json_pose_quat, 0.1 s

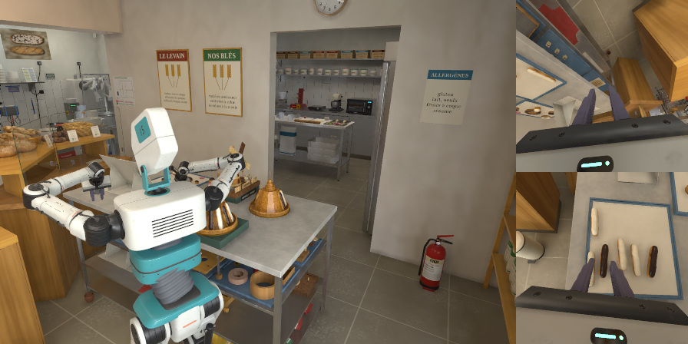R 551 -264 130, 47 13 -87, 24 -97 -1, 38. L 633 119 222, 63 -7 -78, 10 99 0, 31. Base. Camera -1108 436 891, 73 -60 -32, -63 -77 1
{"right": {"position": [0.551, -0.264, 0.130], "rotation": [0.037, -0.961, -0.117, -0.249], "gripper": 0.038}, "left": {"position": [0.633, 0.119, 0.222], "rotation": [0.335, 0.047, 0.941, -0.019], "gripper": 0.031}, "base": [0.000, 0.000, 0.000]}

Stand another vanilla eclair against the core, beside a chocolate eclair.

{"right": {"position": [0.594, -0.300, 0.109], "rotation": [0.067, -0.926, -0.171, -0.329]}, "left": {"position": [0.633, 0.119, 0.221], "rotation": [0.334, 0.047, 0.941, -0.018]}}
